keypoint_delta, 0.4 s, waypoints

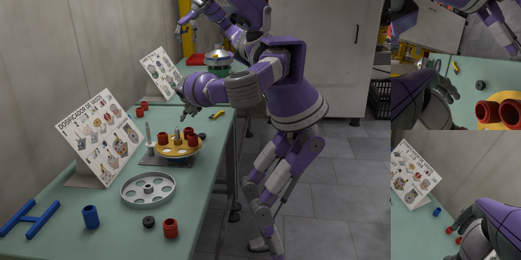R -62 290 1648, 0 100 0, -99 0 -12, 46, tips 15 16 124, 23 77 126, 7 77 125, -10 41 66. L -74 535 1255, -44 84 32, -59 0 -81, 51, tips 14 -14 125, 23 -79 125, 6 -80 126, -10 -40 66. Base. Camera 713, -3 43 90, 100 8 0

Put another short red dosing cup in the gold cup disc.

R500499500495501499504501500t500500500i500500500m500500500r500500500 L491497370520508425456504460t500501500i500500500r500500499 B500500500
